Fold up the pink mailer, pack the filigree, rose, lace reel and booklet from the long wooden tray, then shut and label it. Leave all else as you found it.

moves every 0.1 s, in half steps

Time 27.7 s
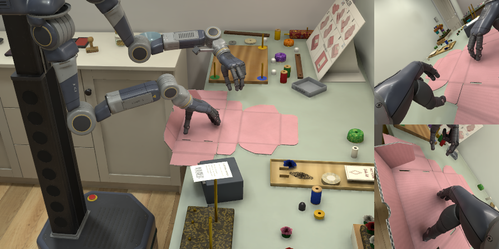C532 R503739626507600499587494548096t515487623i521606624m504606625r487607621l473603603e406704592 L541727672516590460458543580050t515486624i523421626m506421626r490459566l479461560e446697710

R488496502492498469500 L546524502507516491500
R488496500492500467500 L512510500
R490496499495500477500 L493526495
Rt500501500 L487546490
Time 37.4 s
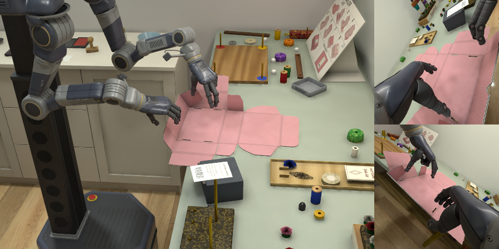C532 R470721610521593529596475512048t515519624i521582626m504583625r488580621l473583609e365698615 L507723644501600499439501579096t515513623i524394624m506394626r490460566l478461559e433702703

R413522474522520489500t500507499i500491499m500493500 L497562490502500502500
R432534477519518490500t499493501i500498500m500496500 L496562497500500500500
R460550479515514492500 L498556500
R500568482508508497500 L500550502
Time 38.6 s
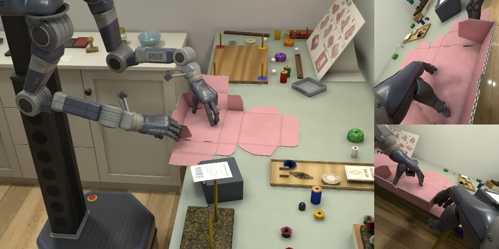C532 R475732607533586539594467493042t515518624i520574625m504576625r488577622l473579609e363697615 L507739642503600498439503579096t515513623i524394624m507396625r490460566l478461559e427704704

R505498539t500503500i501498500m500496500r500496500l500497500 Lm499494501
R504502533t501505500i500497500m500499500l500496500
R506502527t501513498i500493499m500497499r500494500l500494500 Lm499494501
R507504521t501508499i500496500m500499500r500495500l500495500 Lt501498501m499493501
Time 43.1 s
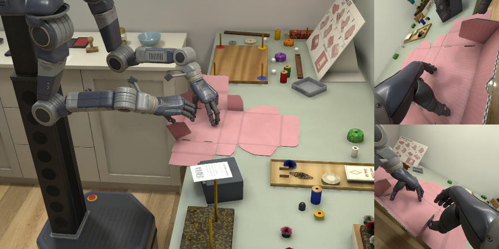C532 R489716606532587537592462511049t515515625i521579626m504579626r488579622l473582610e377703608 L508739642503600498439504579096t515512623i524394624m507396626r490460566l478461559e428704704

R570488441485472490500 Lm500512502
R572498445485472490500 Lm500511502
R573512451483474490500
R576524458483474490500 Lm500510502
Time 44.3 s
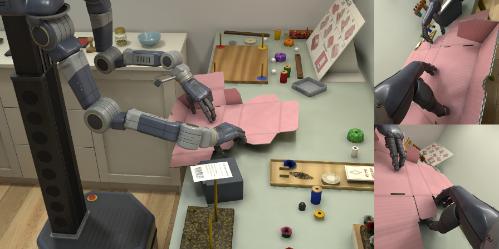C532 R526735587531591528567458562049t515515625i520579626m504579626r488580622l473582610e425697583 L506738643525597495442519579096t514510623i524394624m506399626r490460566l478461559e414706705

R502502529 L500508500501500510500m500494499
R501494520t500502500i501499500m500497500r500498500l500499500 L504512501503500525500m500496499
R498488518500496500500t502508499i501497499m500499499r500493500l500493500 L506514499504500533500t503499500m500496499
R492484517500490500500t503514499i500494499m500497499 L506514499506500533500
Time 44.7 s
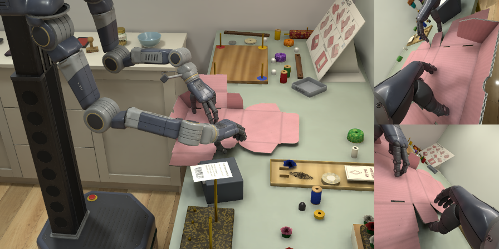C532 R527734590531591529565458563047t512516624i521577625m504577625r488576622l473578610e425697584 L507739642507600499440505580096t514510623i524394624m506394625r490460566l478461559e423705704

R493476523500490502500t505522497i500491499m500496499 L504516501503500523500
R498468528t504524495i499489498m500495499 L498518502t504498501m500498500
R501468536496500503500t503520494i500490498m500495499 Lt500502501
R506472545493500505500t502511496i500495498 L494520503
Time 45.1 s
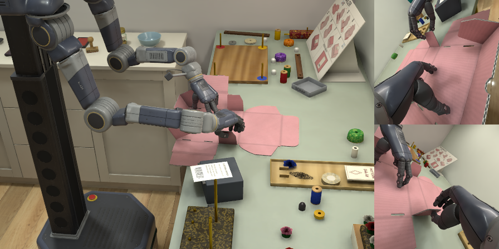C532 R526727597528592528564461566014t516539620i521565623m504572624r488573622l473575610e425697585 L508739642502600499439502579096t516509624i524394624m507395625r490460566l478461559e428704703

R511484554493500509500i500498500 Lt500504499m499497501
R514498562488500513500t500500501i500501501m500501500 Lm499496501
R514514562486500512500t500501500i500500501m499500500
R511530556488500513500t500498501i500502500m500501500 Lt500503499m499495501
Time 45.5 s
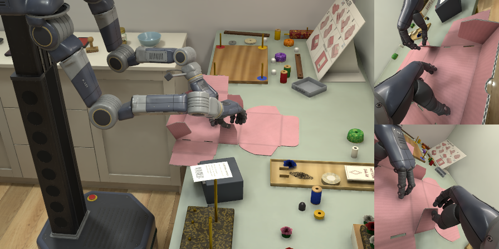C532 R529729610520596520567472569013t516540620i521565624m504572624r488573622l473575610e428697587 L508739642502600498439503579096t515510623i524394624m507395625r490460566l478461559e428704703

R508546545490500511500t500492502i500505500m500503500 Lt500502499
R505554535491500507500t500500501i500496500m500494500r500493500l500492500 Lm499494500
R504538519t500503500i500494500m500493500r500492500 Lt500501499m499494500
R501516506t501507499
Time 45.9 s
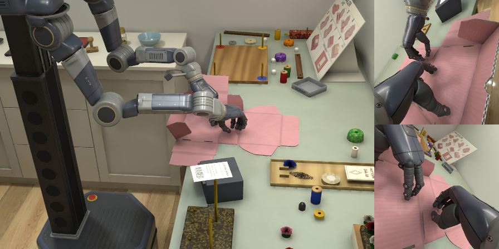C532 R530737615515598515568479570010t516540620i521562624m504567624r488566622l473568610e430696590 L508739642502600498439503579096t515510622i524394624m506394625r490460566l478461559e428704704

Rt501507499i500495499m500495500r500495500l500496500 Lt500499500m499494500
Rt501507499i500495499m500496500 L496520503t501498501
Rt501507498i500495499m500496500
Rt501507498i500495499m500496499 Lm499494500
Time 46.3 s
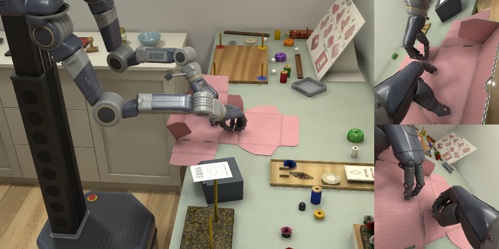C532 R530737615515598515568479570000t516546619i521558623m504562624r488563622l472565610e430696590 L508739642502600498439503579096t516510623i524394624m506393625r490460566l478461559e428704703

Rt501506498i500494499m500496499
Rt499484505i500505502m500501501
Rm500501502 Lt500498500m499498500
R498498498t499481505i500507501m500503502r500502500l500502500 Lm500499500
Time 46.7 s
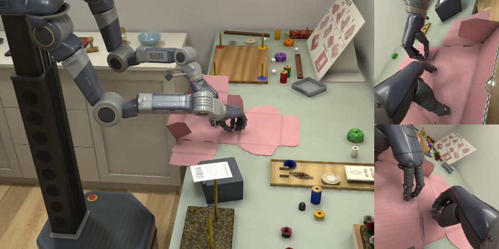C532 R530737616516598515568478570006t516541621i521561625m504562625r488563622l472565610e430696590 L508739642502600499439502579096t516510623i524394624m506389625r490460566l478461559e428704703

R495480489500500502500t499476504i500509501m500507501r500507500l500507500 Lm500501500
R495450479t499482503i500503500m500502499r500503500l500502500 Lt499498501m500502501
R492420469t499479500i500509500m500509499r500509500l500509500 Lm500503501
R485408460t500485500i500512500m500513500r500511500l500512500 Lm500504502
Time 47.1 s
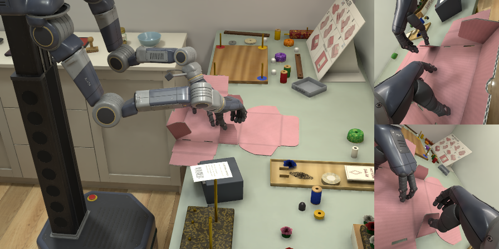C532 R528724610515598515568479570038t515517625i521570625m504569625r488570622l472572610e430695588 L508739642502600499439502579096t516510623i524394624m506390624r490460566l478461559e428704703

R486436472t500493499
R493476489t501500500r500507500 Lm500505501
Rt500503500 Lm500505501
Lm500506501
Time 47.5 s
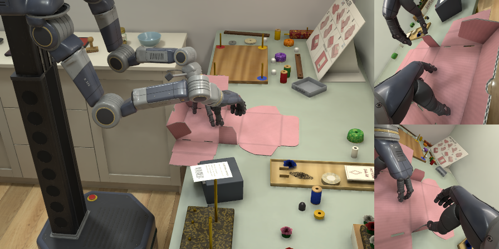C532 R527719607515598515568479570051t515513624i521579625m504579625r488579622l472582610e431695586 L508739642502600499439502579096t516511623i524394624m506390624r490460566l478461559e428704703

Rr500501500 Lt499497500m500507502
R500498502 Lm501507502
Lm501508502
R501500504 Lt499496501
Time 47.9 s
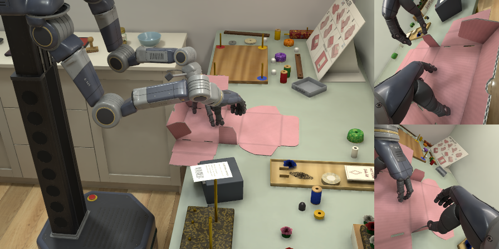C532 R527719608515598515568479570050t515514624i521579625m504579625r488580622l472582610e431695586 L508739642502600499439502579096t516511622i524394624m506390624r490460566l478461559e428704703

Lt498496501m501510503
hold
Lm501510503
L491518505503502504500m501511502
hold
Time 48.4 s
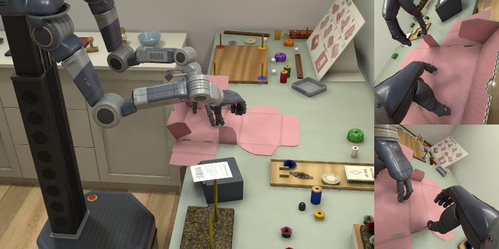C532 R527719608515598515568479570050t515514624i521579625m504579625r488580622l472582610e431695586 L508739642502600499439502579096t516511623i524394624m506391625r490460566l478461559e428704703

Lm501512502
Lm501513502
Lt497496501
Lm501513502
Lm501513502
hold
Lm501512502
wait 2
Lt497497500m501508502
Lm501507502
Lm501507503
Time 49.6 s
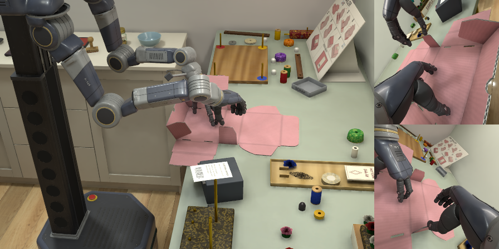C532 R527719608515598515568479570050t515514624i521579625m504579625r488580622l472582610e431695586 L508739642502600498439503579096t515510623i524394624m506396625r490460566l478461559e428704704

Lm501506502
L494520503m501506502
Lm501505502
hold
Lm501504502
Lm501503502
hold
Lm500502501
Lm500501501
hold
Lm500500501
Lt498498500
Lm501499501
hold
Lt499498501m501499501
Lm500498501
hold
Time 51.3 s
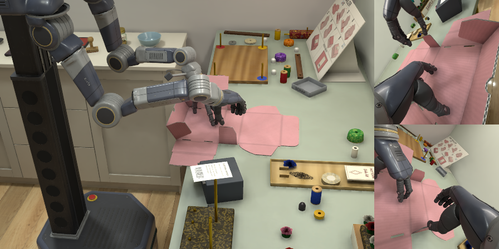C532 R527719608515598515568479570050t515514624i521579625m504579625r488580622l472582610e431695586 L508739642503600498439503579096t515509623i524394624m506396626r490460566l478461559e428704704

Lm500497500
hold
Lm500496500
Lt499499500
hold
Lm501495500
hold
hold
Lm500495500
Lm500494500
hold
Lt500499500
Lm500493500
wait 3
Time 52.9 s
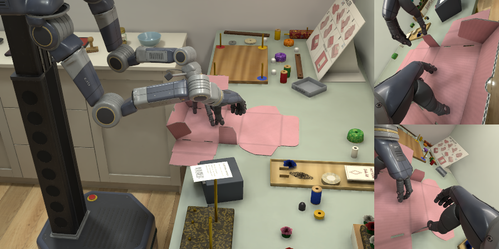C532 R527719608515598515568479570050t515514624i521579625m504579625r488580622l472582610e431695586 L508739642502600499439502579096t515509623i524394624m506392625r490460566l478461559e428704703

R495492493509508509500t500496500i500504500m500504500r500504500l500504500 L494498501
R489486488520514519500t500488500i500513500m500513500r500513500l500512498 L494480501503502504500t500495502i500507501m500503500
R488482484523518521500t500481500i500520500m500519500r500516500l500517495 L498478500502516502500t500497501m500508500
R486482486523518521500r500514500 L500488502500528500500t500498501m500509500
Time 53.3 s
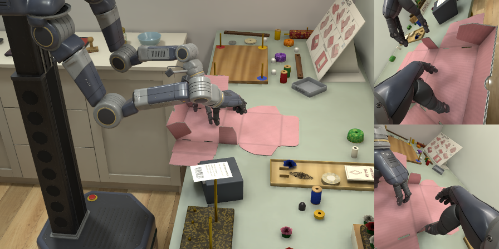C532 R525716606504596527578480559080t515500625i521595626m504594626r488593622l472595607e432694586 L508736642500600500446500584092t515505624i524401625m506395625r490460566l478461559e430703703

R483484488523516521500r500509500 L499496504500534500500
R483486488523516523500 L498498502500536500500t500501500m500504500
R486486486523518523500 L500500502500536500500
R487486488523518521500 L502500500500534500500
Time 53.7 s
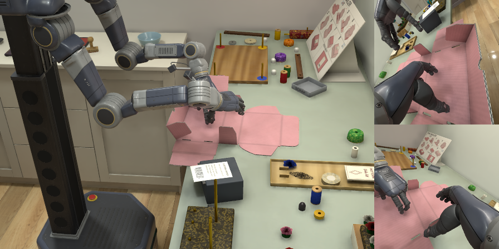C532 R522713604493589545588484545090t515494624i521599625m504599625r487600622l473597606e432694585 L508736643500600500470500595090t515506624i524401625m506400625r490460566l478461559e436702704

R487486490523518521500 L500500500500534500500
R487488494523516521500t500496500i500504500m500505500r500504500l499506497 L500500502498534500500
R490492499524516517500t500489496i500512496m500513497r500513497l500510495 L500498502498534500500
R492498503526518516500t500483493i500517492m500516494r500518492l499518488 L500498502500534500500
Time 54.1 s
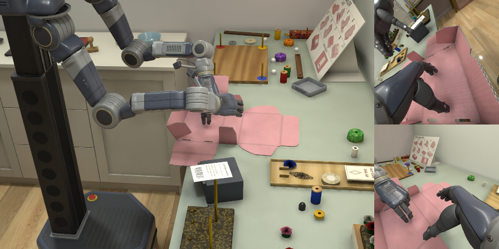C532 R520710603488578561595490531096t515487622i521607624m504607624r487608621l473603603e431694585 L508736643501600500496500600090t515506624i524401625m506400625r490460566l478461559e442699704

R494500503528520514500t502479488i500522486m500522487r500524485l497523481 L500500502502534500500
R496500503529520512500t502480486i500519486m500521485 L500502502500532500500
R495498505527520512500t500486489 L500510502500520500500
R495500507527520512500t498493493i500507494r500506495l499504495 L498520502
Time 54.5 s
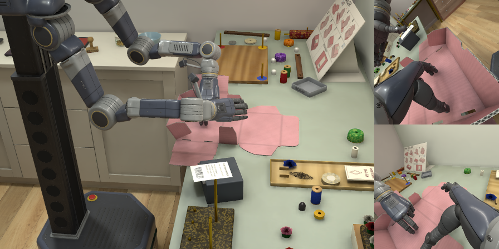C532 R519710604492562578599495514096t516465608i521628609m504630609r487628607l469623586e428697587 L508738643500600500515500599090t515506624i524401625m506400625r490460566l478461559e448696703

R495500509527520512500 L498524502
R495500509529520512500 L498522502500500500500
R497504508529520512500t500499499 L498522502
R499506506529520512500 L497522504
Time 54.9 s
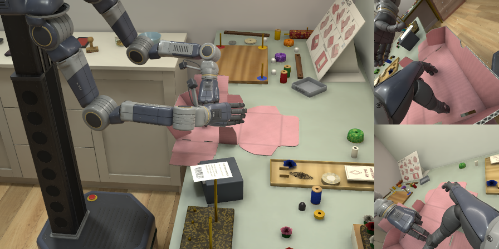C532 R518709607500543590600503498096t515464606i521630607m504631608r487631605l469624585e423699590 L509739642501600499515501599090t516507624i524401625m507402624r490460566l478461559e448696703

R501508508527520512500 L497522504t499499500m500499502
R499510508527520512500
R500524512527520510500 Lm499498502
R502542514527520508500 Lt498498500m499498502
